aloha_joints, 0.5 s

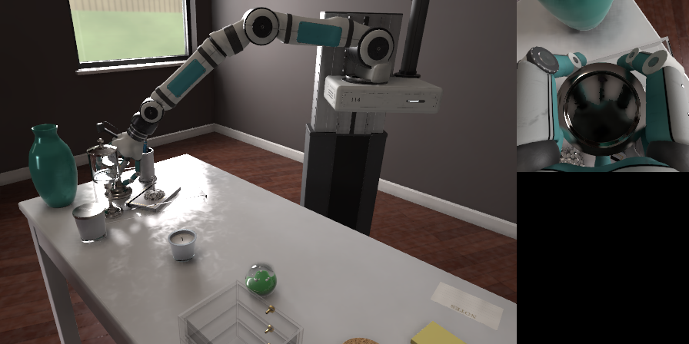R joints 81 75 57 2 11 141, 187 -816 79, 10 -58 -81, -69 54 -48, 60, tips 0 -45 147, 39 -13 147, 10 13 146, -32 43 147, -16 -7 146. Torso joints 766. Camera 1252 -366 564, -91 2 -41, 1 100 3
[1.419, 1.309, 1.002, 0.037, 0.194, 2.457, 0.38, 0.000, -0.045, 0.147, 0.039, -0.013, 0.147, 0.010, 0.013, 0.146, -0.032, 0.043, 0.147, -0.016, -0.007, 0.146, 0.766]

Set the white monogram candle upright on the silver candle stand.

[1.419, 1.316, 0.991, 0.041, 0.202, 2.454, 0.53, 0.000, -0.051, 0.147, 0.047, -0.015, 0.147, 0.019, 0.026, 0.146, -0.039, 0.054, 0.147, -0.032, -0.011, 0.147, 0.766]
